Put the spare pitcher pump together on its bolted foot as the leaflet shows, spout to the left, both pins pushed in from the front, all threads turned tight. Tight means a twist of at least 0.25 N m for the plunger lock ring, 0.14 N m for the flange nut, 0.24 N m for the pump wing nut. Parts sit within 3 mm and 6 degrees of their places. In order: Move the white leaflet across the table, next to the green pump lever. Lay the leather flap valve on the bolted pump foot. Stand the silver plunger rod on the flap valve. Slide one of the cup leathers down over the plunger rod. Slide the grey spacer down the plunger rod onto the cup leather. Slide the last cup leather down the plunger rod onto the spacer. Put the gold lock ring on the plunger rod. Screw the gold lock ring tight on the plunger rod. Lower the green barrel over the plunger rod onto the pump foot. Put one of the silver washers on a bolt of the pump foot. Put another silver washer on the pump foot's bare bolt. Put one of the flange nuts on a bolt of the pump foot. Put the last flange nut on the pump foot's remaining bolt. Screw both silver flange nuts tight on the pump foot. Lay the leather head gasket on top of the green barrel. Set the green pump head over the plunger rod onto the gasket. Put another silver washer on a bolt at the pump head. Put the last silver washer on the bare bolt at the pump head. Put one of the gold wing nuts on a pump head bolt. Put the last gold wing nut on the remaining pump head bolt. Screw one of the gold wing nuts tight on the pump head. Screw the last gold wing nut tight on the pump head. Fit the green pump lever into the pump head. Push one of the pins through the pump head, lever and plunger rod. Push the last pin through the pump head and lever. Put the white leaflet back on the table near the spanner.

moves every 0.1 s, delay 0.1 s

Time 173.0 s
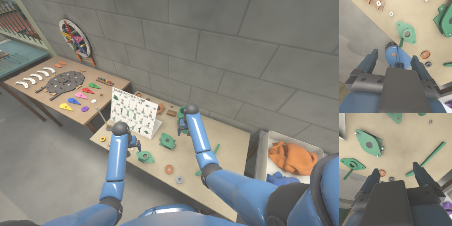C551 R529693364500600500599500512094e546647286 L444696336500600500599500512094e446653257

hold
R500495500502500500500 L500495500502500500500
R500489501505500501500 L500488501505500501500
R499476502511500501500 L500475502511500501500
R500461504517500502500 L499459504518500502500
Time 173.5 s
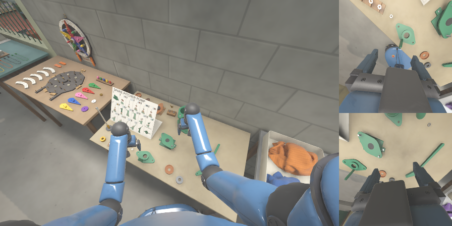C551 R529689364499600506599500512094e546648285 L444692336499600506599500512094e446653255

R509455503518502502500 L494450505521499503500
R523457502516505501500 L487448506520497503500
R539470498511508501500 L471458503516494502500
R553486492505511500500 L453476495510490502500
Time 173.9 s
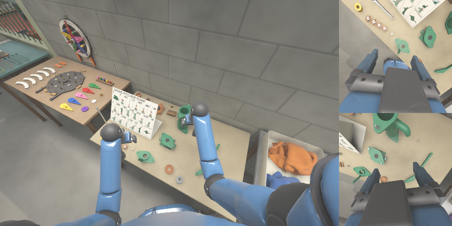C551 R536671366498595531600500507094e548651278 L440670339495593535599500515094e446655249

R560495487503513499500 L445487489506487503500
R561495486503514499500 L444487487505487503500
R562493486503514499500 L450487488505489502500
R562490486503514499500 L459489491505491501500
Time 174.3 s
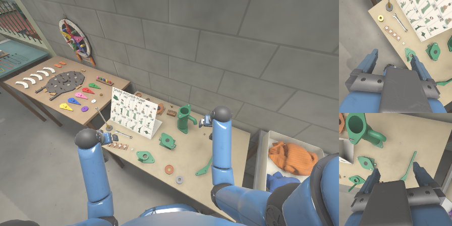C551 R565667359506593537599500485094e556653269 L414663333484589543594500534094e444655244

R562489487503514499500 L471492494504493501500
R562488487503514499500 L482494497502496501500
R562488487503514498500 L491497499501498501500
R561487486503514498500 L496499500
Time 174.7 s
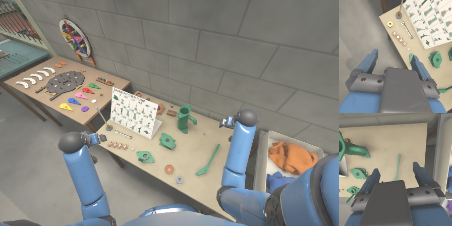C551 R592661354514591539593500465094e561653268 L405660331480587546592499540094e443655245

R561487485503514498500 L499500500
R562487484502514498500
R562487484502514498500
R561487484502514498500
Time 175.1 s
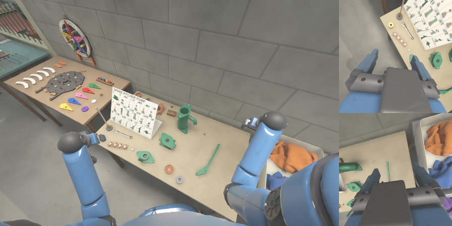C551 R616656348523589539586501448094e567652270 L405660331480587546591500541094e443655245

R561487483501514498500
R561486483501513498500
R560486482501513498500
R557486481501513499500
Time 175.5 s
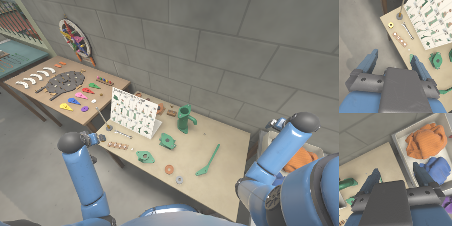C551 R642650341533587536574500432094e577649274 L405660331480587546591500541094e443655244

R550487482500511499500
R541489485500509499500
R529491489500507499500
R518494493500505499500
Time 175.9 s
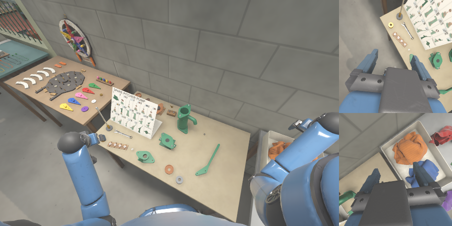C551 R664645333539587531561500421094e590643277 L404660331480587546591500541094e443655245

R510496496
R503498498500501500500
hold
R500500500
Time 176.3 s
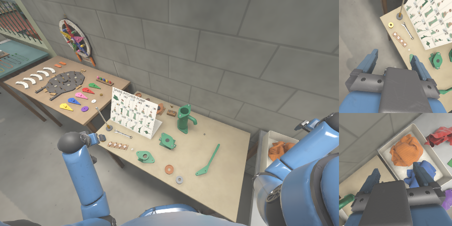C551 R666644332540587530559500420094e592642277 L405660331480587546591500541094e443655245

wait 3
R500497500 L500497500
R500490500e500491500 L500490500e500491501
R500482500e500482500 L500482500e500482500
R500478500e500478500 L500478500e500478500
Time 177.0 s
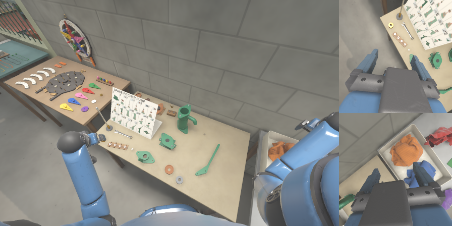C551 R666643332540587530559500420094e592641277 L405659331480587546591500541094e443654245

R500479499e500480500 L500480499e500479499
R500484499e499482499 L500484499e501482498
R500492500e499491499 L500492500e501490498
L500498500
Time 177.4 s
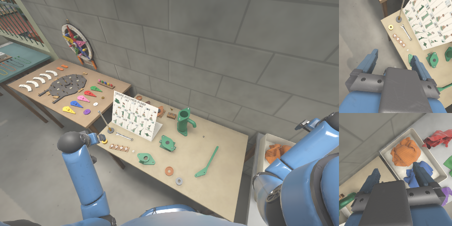C551 R666644332540587530559500420094e592642277 L405660331480587546591500541094e443655245

hold
hold
hold
hold
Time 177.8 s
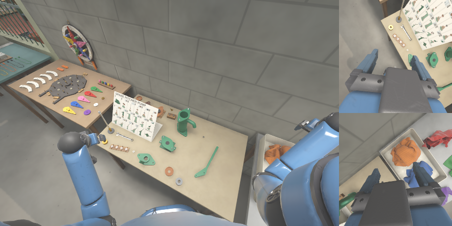C551 R666644332540587530559500420094e592642277 L405660331480587546591500541094e443655244

B502502500
B506506499
B511511498
B516515497
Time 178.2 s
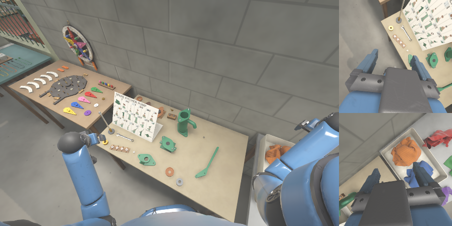C551 R666644333540587530559500420094e592642278 L404659332480586546591500541094e442655245

B520520496
B524524495
B528528494
B531530494
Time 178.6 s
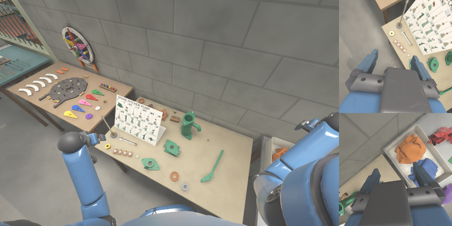C551 R666644332540587530560500420094e592642278 L405660331480587546591500541094e443655245

B534533493
B536535493
B537536493
B537536493
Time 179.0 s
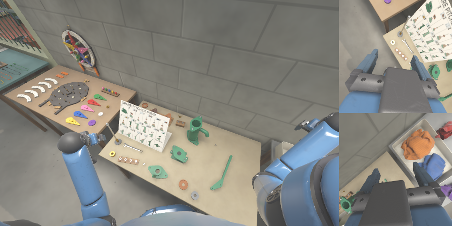C551 R666644332540587530559500420094e592642277 L405660331480587546591500541094e443655245

B538537493
B537536493
B535535493
B533533493
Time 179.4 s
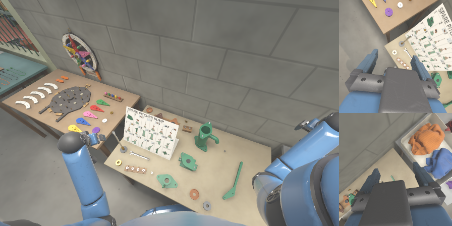C551 R667644332540587530559500420094e593642277 L405660331480587546591500541094e443655244

B531530494
B528527494
B524524495
B520520496
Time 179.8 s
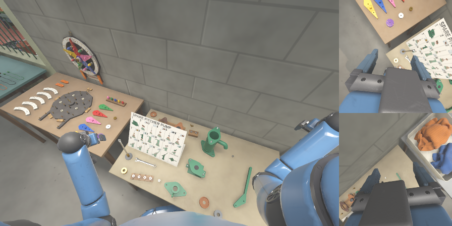C551 R667644332540587530559500420094e594642276 L405660331480587546591500541094e445655243

B515515497
B511510498
B506506499
hold
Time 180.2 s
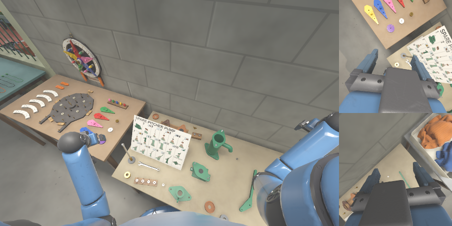C551 R667643332540587530559500420094e593642277 L405660331480587546591500541094e444655244

hold
hold
hold
hold
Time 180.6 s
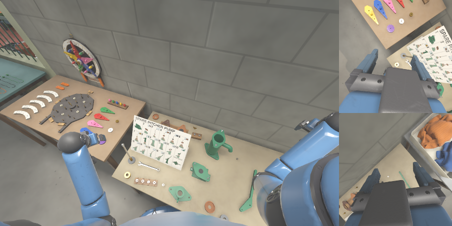C551 R666644332540587530559500420094e592642278 L404660331480587546591500541094e442655245

hold
R492503504500497501500
R483506508501493502500
R469511515502488503500
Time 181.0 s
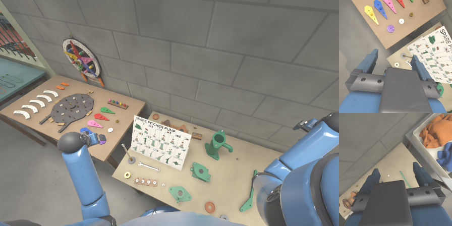C551 R663645334537587532563501423094e591643277 L405660331480587546591500541094e443655244

R455516521502484504500
R447517524502481505500
R444517525502479506500
R443518524501478507500
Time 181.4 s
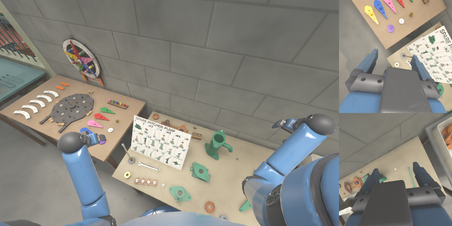C551 R641652344520588543582509444094e581647275 L405660331480587546591500541094e443655245

R443517524501478507500
R443517524501479508500
R443517523501479508493
R443517523501478508500
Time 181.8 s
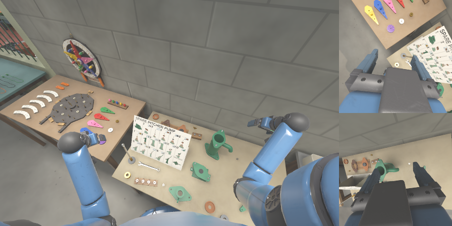C551 R615660355496588546594519473094e574650274 L405660331480587546591500541094e443655245

R443517523500478509482
R442517522500478509500
R442516521500479508489
R442515519499479508500
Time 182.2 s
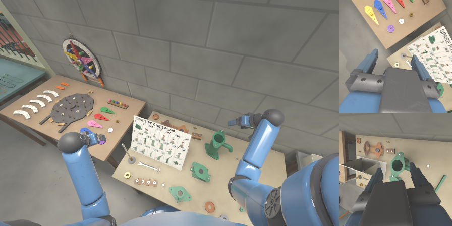C551 R589668364470586540595531505066e570650277 L405660331480587546591500541094e443655245

R442515518499478508489
R442515517499478508500
R442514516499479508489
R441511516499479508500
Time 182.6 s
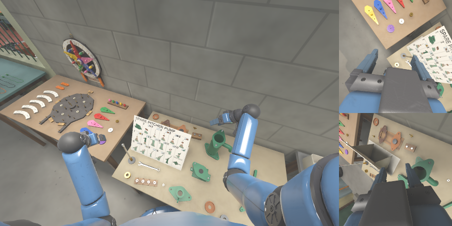C551 R566674371451583527586540531048e568648282 L405660331480587546591500541094e443655245

R441510515500479508500
R441508514501479507500
R441506514502479507500
R441504514504479507500
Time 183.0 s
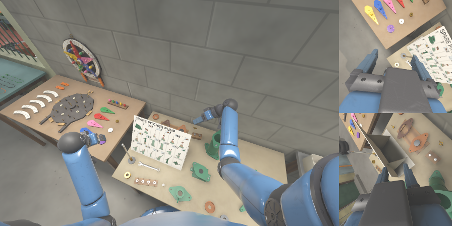C551 R537679378435576506564550559044e562642296 L405660331480587546591500541094e443655245

R441503512504480506500
R442503509504482505500
R445505505504484505500
R454508501503489504500
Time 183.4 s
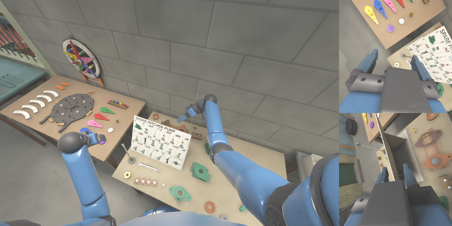C551 R514681381429571492542550575044e556637304 L405660331480587546591500541094e443655244

R466510499501494502500
R478509498501497501500
R488507498
R496504499
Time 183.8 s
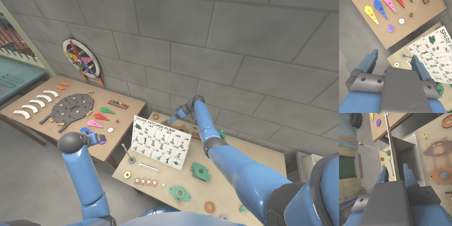C551 R500685381428568487534550580044e549632309 L405660331480587546591500541094e443655245

R499501500500500500500
hold
hold
hold
R495504498
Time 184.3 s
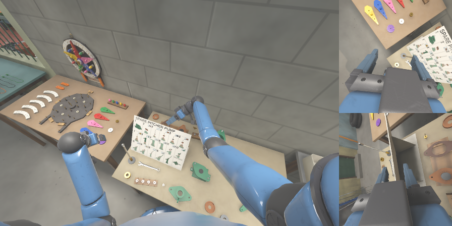C551 R500686381428568487533550580044e549632309 L405660331480587546591500541094e443655244

R490508496
R486512494500499501500
R484514493
R484513494
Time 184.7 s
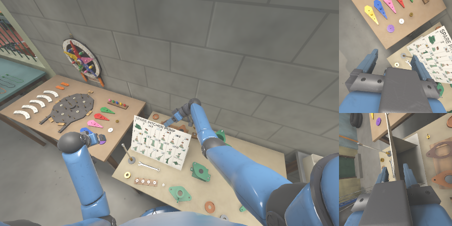C551 R494691378428568487532550580044e546632309 L405660331480587546591500541094e443655245

R487512497
R488511498
R489511498
R491508499
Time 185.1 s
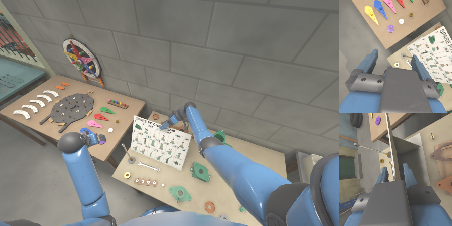C551 R488696377428568486532550580044e543631310 L405660331480587546591500541094e443655245

R494505499
R497503499
hold
hold
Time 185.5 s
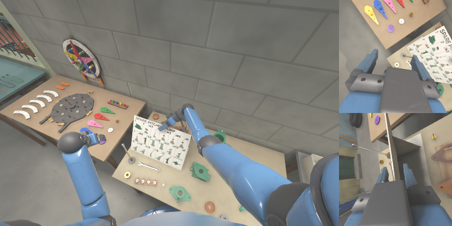C551 R486698377428568487532550580044e542630311 L405660331480587546591500541094e443655245

R500499499500500500460
R500500499500500500460
R500500500500500500460
hold
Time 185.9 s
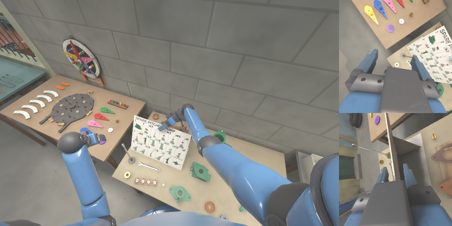C551 R486698377428568487532550580037e542631311 L405660331480587546591500541094e443655245

R500500500500500500471
hold
hold
hold
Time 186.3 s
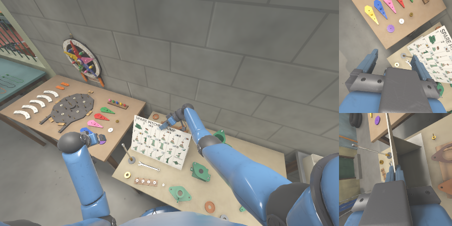C551 R486698377428568487532550580007e542630311 L405660331480587546591500541094e443655245

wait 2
R500498500
R500496500
R500491500
R500487500500500500500
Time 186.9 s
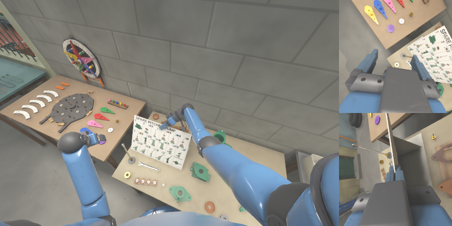C551 R486697377428568487533550580007e542632309 L405660331480587546591500541094e443655244

R500488499
R500491499
hold
hold
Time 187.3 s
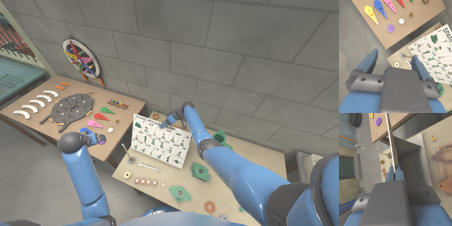C551 R486693377428569487533549580007e543633308 L405660331480587546591500541094e443655245

hold
R500495500
R501491500499500501500
R502487500
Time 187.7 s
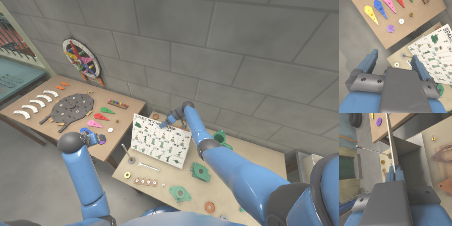C551 R486692377428568487533550580007e543633308 L405660331480587546591500541094e443655244

R503482499500502501500
R505475499500504500500
R508470499499505500500
R513464499500508501500
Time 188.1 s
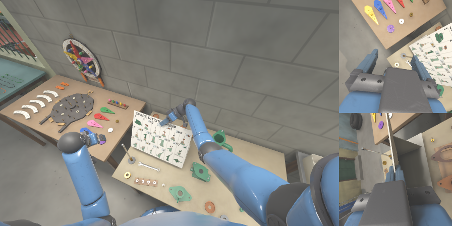C551 R488683377428569490536550579007e544637304 L405660331480587546591500541094e443655244

R517460498500511501500
R522459498500513501500
R525461498500514501500
R528463498500516501500
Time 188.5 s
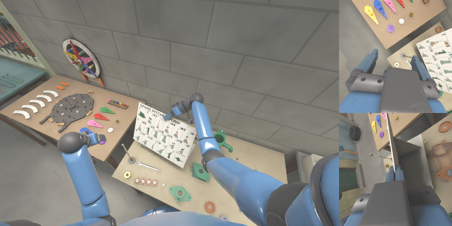C551 R495668376427569501548550572007e548641297 L405660331480587546591500541094e443655244

R530467498499517501500
R532470497500517501500
R533473497500516501500
R533475496500516501500
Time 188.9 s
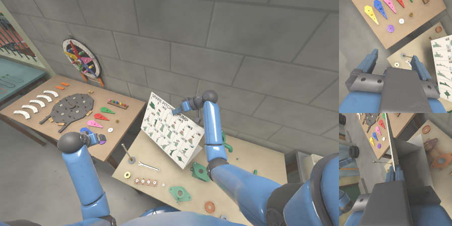C551 R511651375431569522567550555007e553646289 L405660331480587546591500541094e443655244

R533477496500517501500
R534479496500517501500
R534480495500517500500
R535481494500517500500
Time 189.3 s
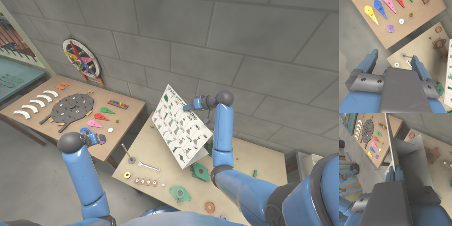C551 R526642373439568539579550535007e557648285 L405660331480587546591500541094e443655244

R537483492500517501500
R539484490501517501500
R541486488501517500500
R542488486500517501500
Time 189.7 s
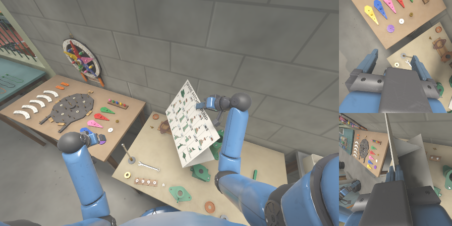C551 R543634369451568555585550513007e561650280 L405660331480587546591500541094e443655244

R544489484500516501500
R545491482500515501500
R545493482500515501500
R545496481500515500500
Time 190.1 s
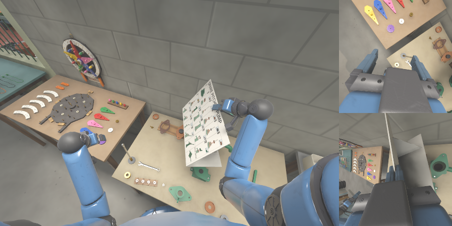C551 R560630363464568564586551494007e564651276 L405660331480587546591500541094e443655244

R545497480500514500500
R545498480501513501500
R545499479501512501500
R544501478500512501500
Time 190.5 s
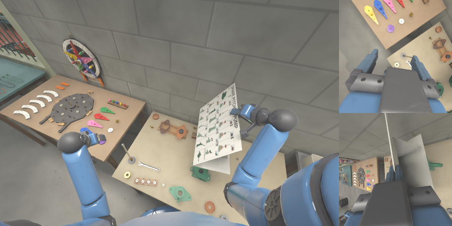C551 R581629354478568570582551476007e567652271 L405660331480587546591500541094e443655244

R544502478500512501500
R544503478500511500500
R543504477500509500500
R543506477500508501500
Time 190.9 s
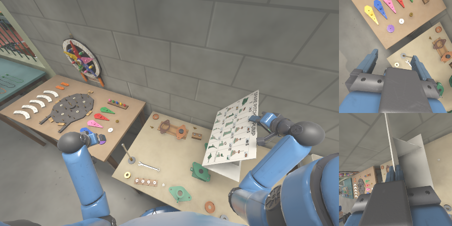C551 R603630343492568573576552460007e571652265 L405660331480587546591500541094e443655244

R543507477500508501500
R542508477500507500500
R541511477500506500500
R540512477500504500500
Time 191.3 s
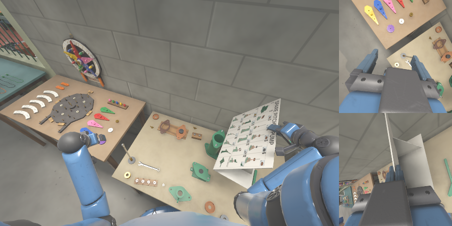C551 R622634333500568574571552452007e575652261 L405660331480587546591500541094e443655245

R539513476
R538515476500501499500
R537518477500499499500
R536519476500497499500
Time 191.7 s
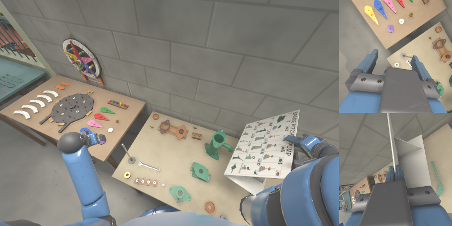C551 R639641323504568573569551448007e580651258 L405660331480587546591500541094e443655245

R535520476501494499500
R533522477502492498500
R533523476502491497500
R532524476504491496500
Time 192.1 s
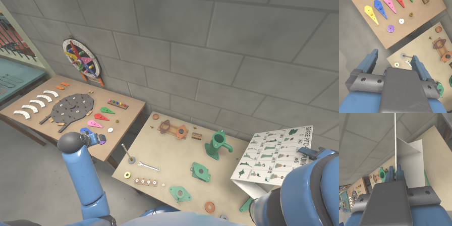C551 R653650314501571570568551448010e586649257 L405660331480587546591500541094e443655244

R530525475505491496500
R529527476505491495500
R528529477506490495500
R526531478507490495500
